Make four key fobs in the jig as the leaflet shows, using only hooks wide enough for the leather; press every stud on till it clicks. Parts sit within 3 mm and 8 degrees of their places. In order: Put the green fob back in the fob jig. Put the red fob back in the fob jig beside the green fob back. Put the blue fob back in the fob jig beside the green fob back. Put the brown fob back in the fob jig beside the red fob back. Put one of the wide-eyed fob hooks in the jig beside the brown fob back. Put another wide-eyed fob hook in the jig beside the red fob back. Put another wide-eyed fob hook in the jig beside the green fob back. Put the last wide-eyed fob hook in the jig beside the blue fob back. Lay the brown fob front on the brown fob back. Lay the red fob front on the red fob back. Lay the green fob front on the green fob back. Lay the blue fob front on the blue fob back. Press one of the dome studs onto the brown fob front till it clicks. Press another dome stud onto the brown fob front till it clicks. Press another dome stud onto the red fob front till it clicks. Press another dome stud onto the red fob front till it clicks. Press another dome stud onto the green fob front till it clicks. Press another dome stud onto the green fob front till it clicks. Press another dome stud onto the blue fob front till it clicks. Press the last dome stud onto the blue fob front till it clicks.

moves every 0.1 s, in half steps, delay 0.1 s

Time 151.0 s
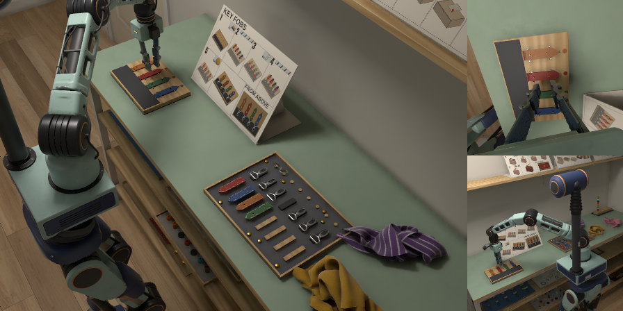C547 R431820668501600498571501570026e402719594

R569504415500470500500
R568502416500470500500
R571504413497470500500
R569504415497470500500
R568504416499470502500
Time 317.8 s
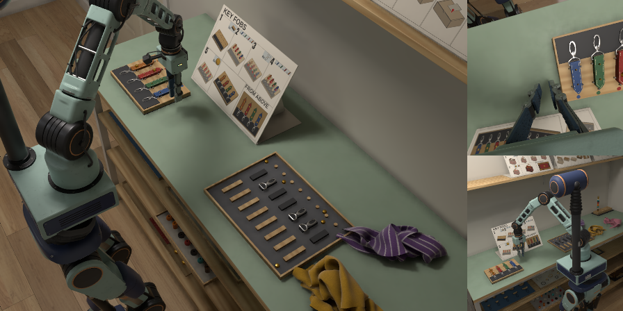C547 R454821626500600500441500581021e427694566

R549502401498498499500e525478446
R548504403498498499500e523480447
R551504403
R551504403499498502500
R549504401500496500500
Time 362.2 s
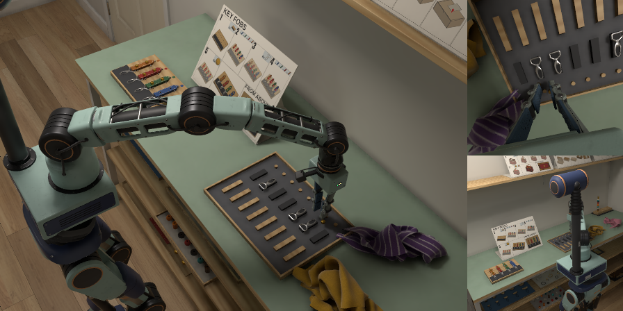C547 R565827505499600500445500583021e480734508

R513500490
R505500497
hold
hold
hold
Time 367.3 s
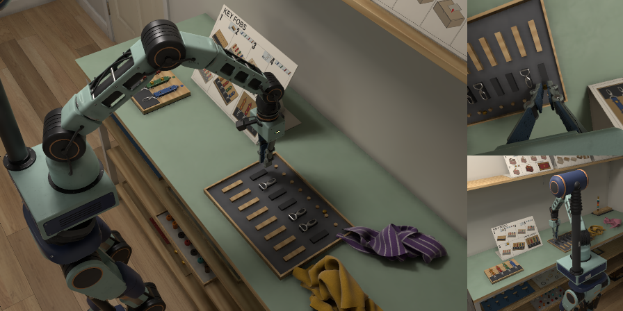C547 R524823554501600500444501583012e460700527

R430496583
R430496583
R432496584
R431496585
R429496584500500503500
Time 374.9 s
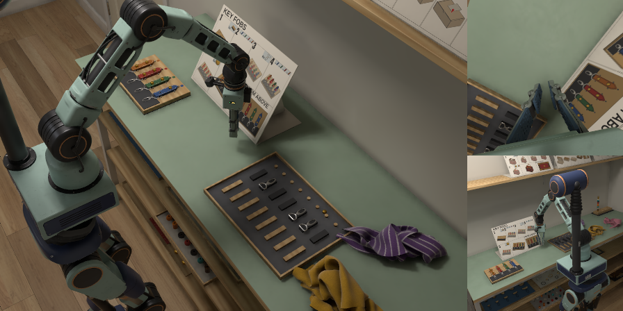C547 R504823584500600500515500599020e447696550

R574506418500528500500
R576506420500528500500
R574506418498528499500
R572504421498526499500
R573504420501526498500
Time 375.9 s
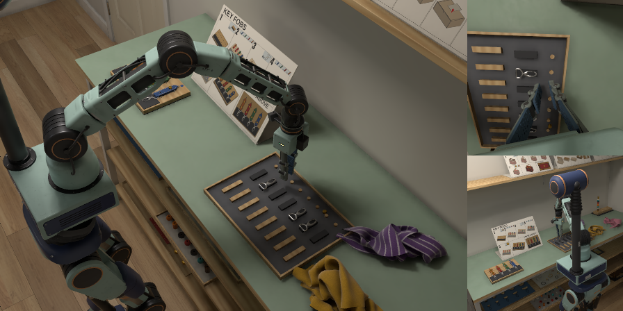C547 R544826539500600500563500578020e467711533

R574506418500528500500
R570506423498526499500
R567506428498522499500
R558506439500516497500
R542504456500510497500
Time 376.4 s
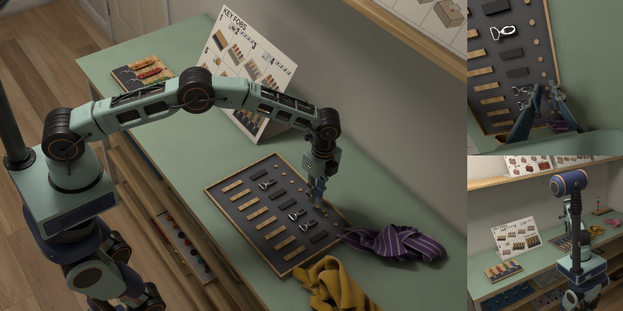C547 R563827518499600500580501560020e478730522

R525500474
R511500489
R504500498500502500500
hold
hold
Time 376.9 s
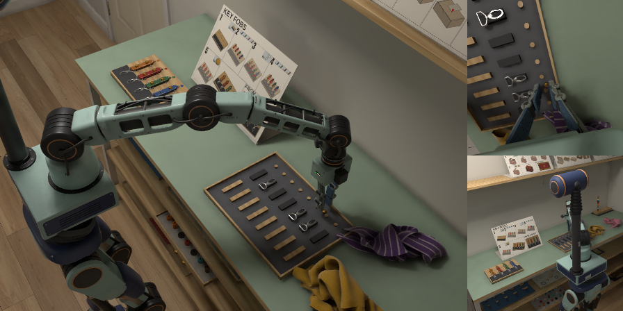C547 R567827513500600500582501557020e481740518

hold
R502504501
R500510503
R500516503
R500518503
R500520503
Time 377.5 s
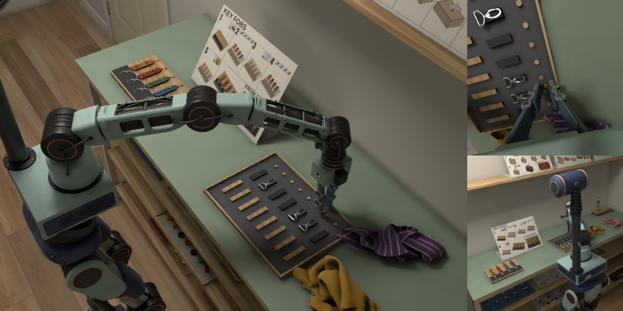C547 R567829513500600500582501557020e482741518

R502518501
R500516500
R498512499
hold
hold
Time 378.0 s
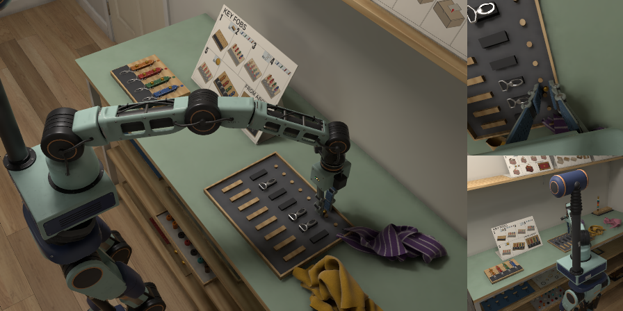C547 R567834514500600500582501557020e482744518

hold
R502500501500500500487
hold
R500502500
hold
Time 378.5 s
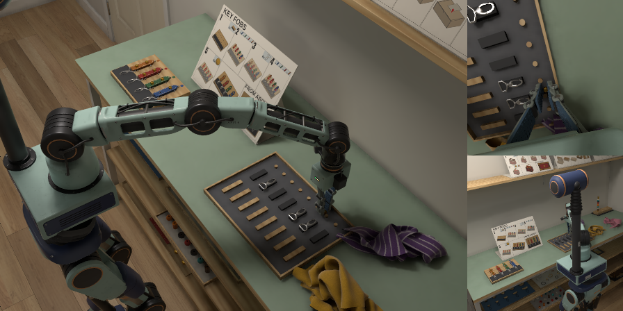C547 R567834514500600500582500557012e482744518

hold
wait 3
R500492500
R501482498
R500470500
R500464500
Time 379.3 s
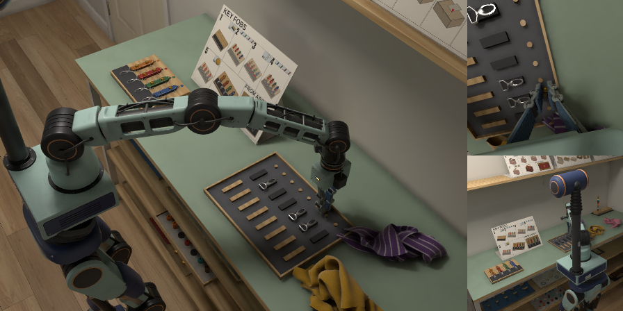C547 R567832514500600500582500557012e482743518

R500466500
R500476500
R500488500
hold
hold
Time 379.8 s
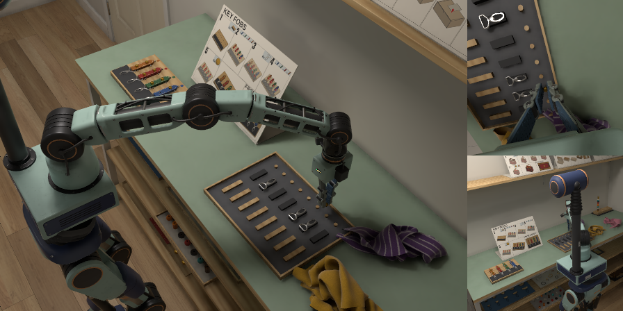C547 R567825514500600500582500557012e481739518

R494500508500498500500
R484500518500494500500
R466498534500488500500
R449496546500484500500
R435494561500480500500
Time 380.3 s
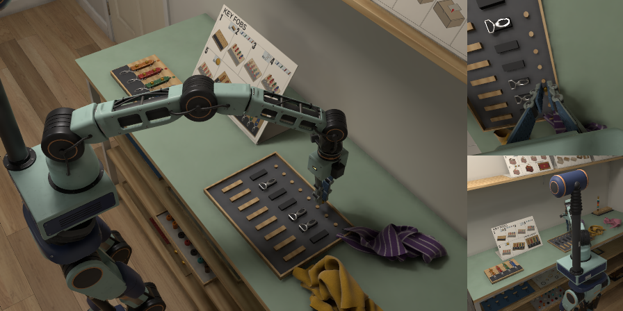C547 R564825518500600500579500561012e479732521

R425494571500476500500
R422496574500474500500
R422496574499474502500
R422496574500474503500
R422496574500474503500
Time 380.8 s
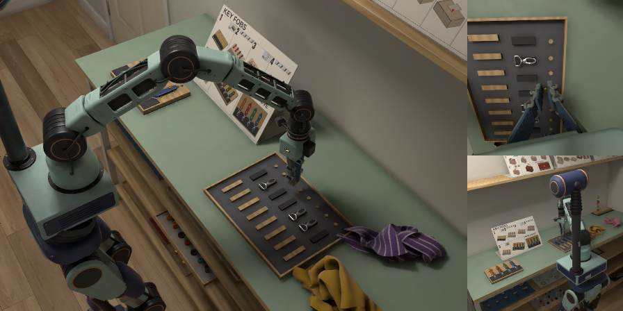C547 R544824536501600500563500577012e467711531

R422496574500474503500
R422496576499472502500
R424496575500474500500
R423496572502474501500
R422496574500474503500e466474517
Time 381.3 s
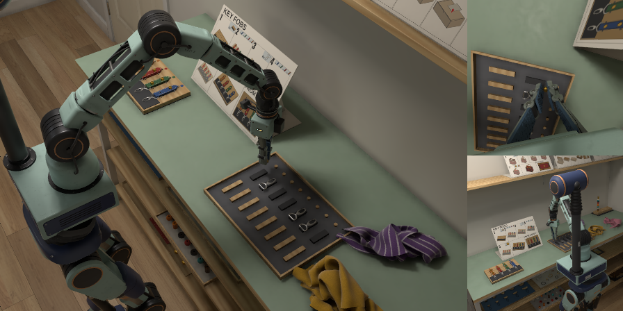C547 R524823557501600500542500591012e456700539

R425496573499474502500
R424496575500474500500
R421496575502474501500
R423496572500474503500
R424496575500474503500
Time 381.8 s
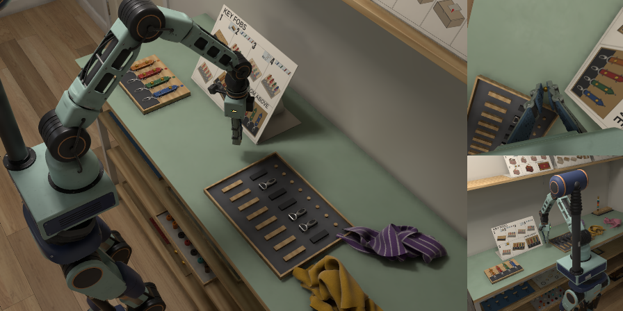C547 R503822577501600500518500598012e446693546

R424498575499474502500
R424496575500474500500
R423496572502474501500
R422496574502474501500
R424498575502474501500
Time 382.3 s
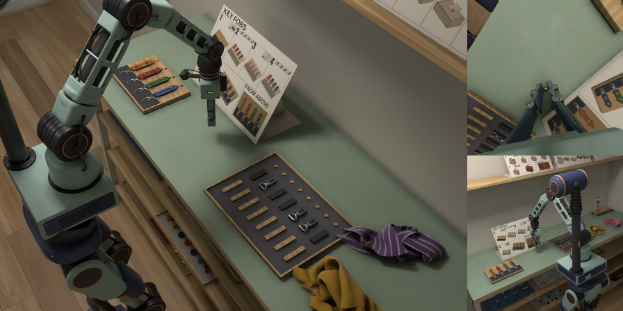C547 R482821598500600500493500600012e437691553

R424496575500474500500
R425496573500474500500
R424496575500472500500
R422498574502472501500
R421498575502474501500
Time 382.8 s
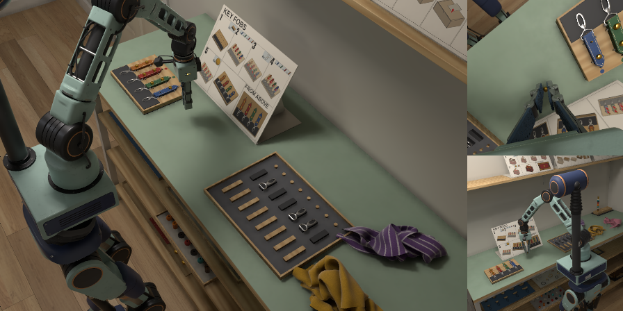C547 R461820618500600500469500595012e429692562

R423498572500476500500
R429498571500476500500
R434502565502480501500
R445510554502484501500
R462514536502490501500
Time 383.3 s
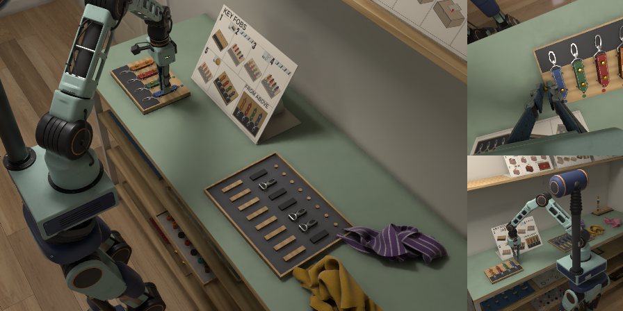C547 R441820638500600500448500586012e422697572

R480514520
R492510507
hold
R500500500500498500500
hold
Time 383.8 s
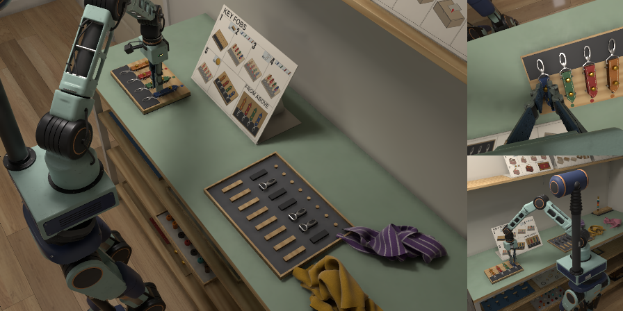C547 R436823643500600500445500583012e420700576

hold
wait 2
R500506500
R500512500
R500518500
R500520500
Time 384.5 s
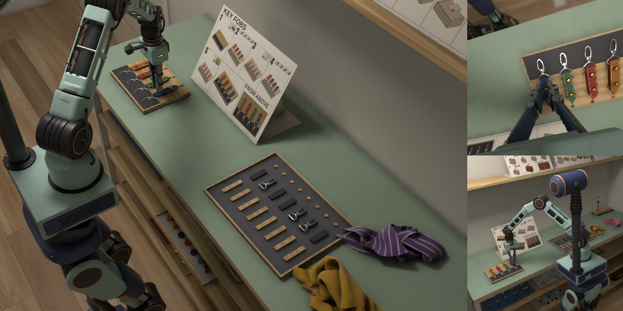C547 R436824643500600500444500583012e420700576

R500520500
R500518500
R500514500
R500512500
hold
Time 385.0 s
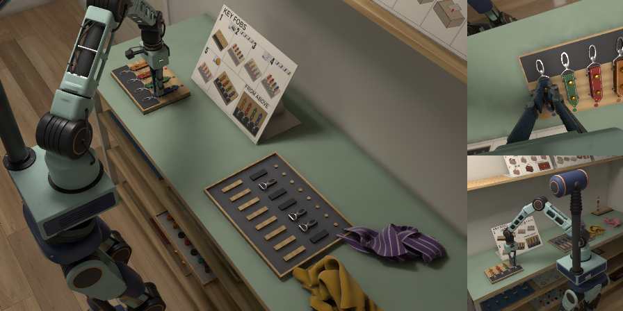C547 R436828644500600500444500583012e421702578

hold
R500502500
R500496500
R500494500
hold
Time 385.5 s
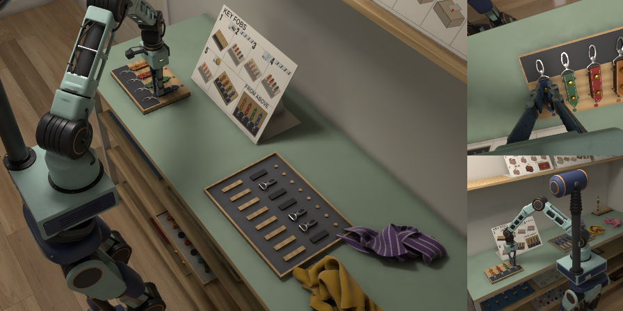C547 R436828644500600500444500583012e421702578

hold
hold
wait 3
R500498500
R500496500
hold
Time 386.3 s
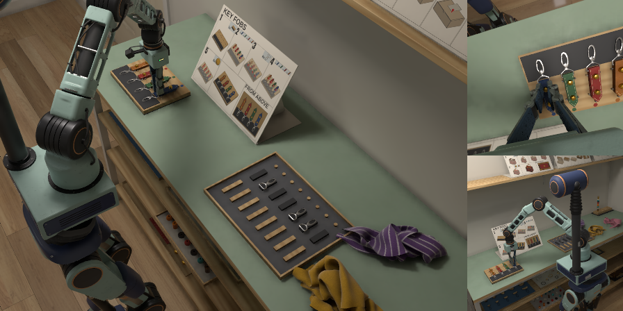C547 R436827644500600500444500583012e421702578

hold
hold
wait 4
R498506499
R498510499
R500508500
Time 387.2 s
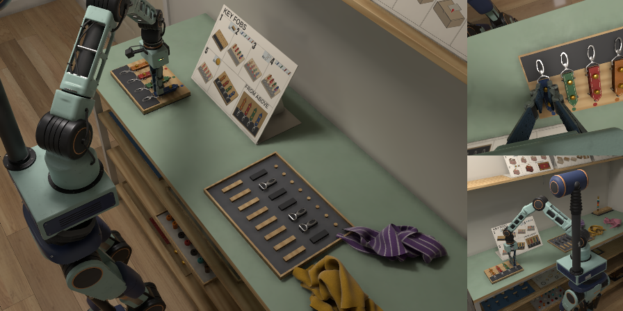C547 R436827644500600500444500583012e421702577

R500502500500500500515
R500502500500500500509
hold
hold
hold
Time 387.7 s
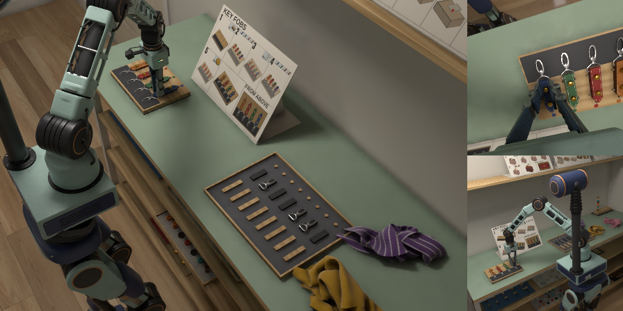C547 R436828644500600500444500583021e421702578

hold
R500492500
R500480500500500500540
R499460502500500500540
R496440505500500500540
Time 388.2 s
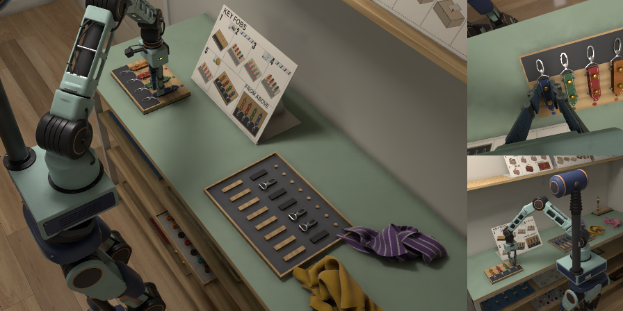C547 R436825643500600500444500583029e421701577

R484426518500500500540
R468422531500500500540
R454432543498500499540
R446444549498500499540
R449454549500500500540
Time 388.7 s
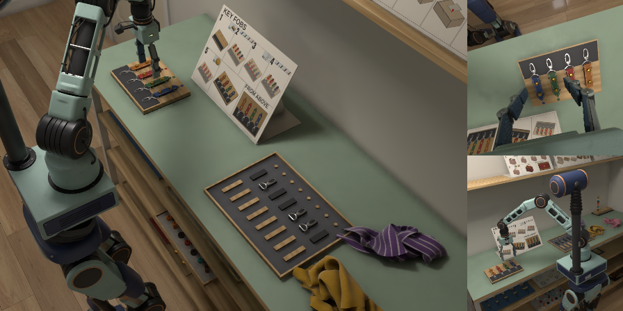C547 R428806651500600500444500583098e415696574

R455462541500500500533
R469474529
R481484518
hold
R499498502
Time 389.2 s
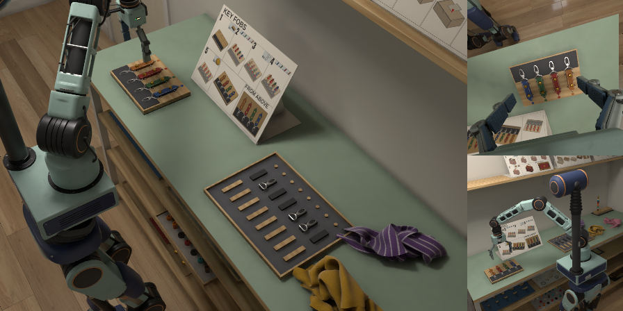C547 R419798659501600500444500583138e410698578

hold
hold
hold
hold
hold
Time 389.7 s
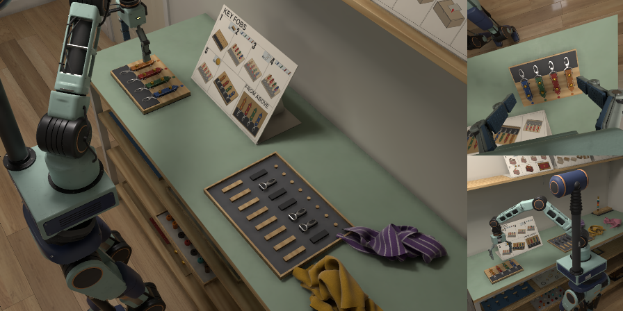C547 R419798659501600500444500583138e410698578

hold
hold
hold
hold
hold
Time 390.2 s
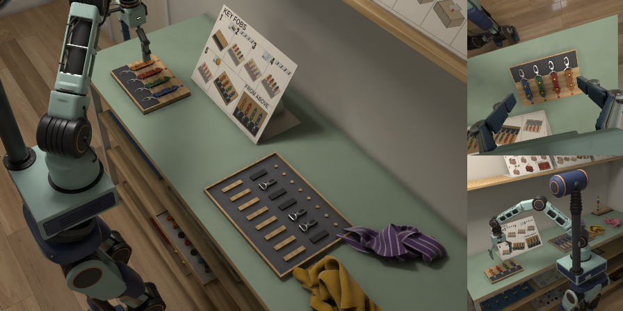C547 R419798659501600500444500583138e410698578

done
